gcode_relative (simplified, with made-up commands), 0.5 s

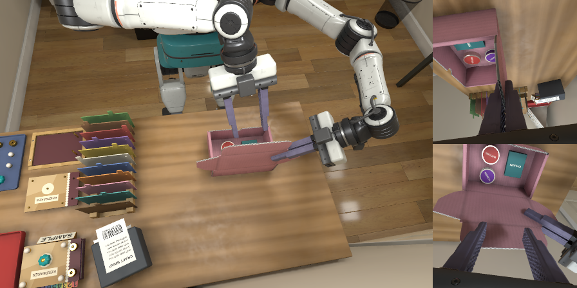R 532 51 266, 39 18 -90, -2 98 19, 61. L 577 137 155, -6 -74 -67, 100 -6 -2, 3. Base. Camera 785 -109 791, -39 12 -91, 18 98 6

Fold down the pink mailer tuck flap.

T1 G91 G1 X58.1 Y-5.3 Z6.8 A2.6 B1.8 C1.0 S60.8
T2 G91 G1 X0.0 Y0.0 Z0.0 A0.0 B0.0 C0.0 S0.0
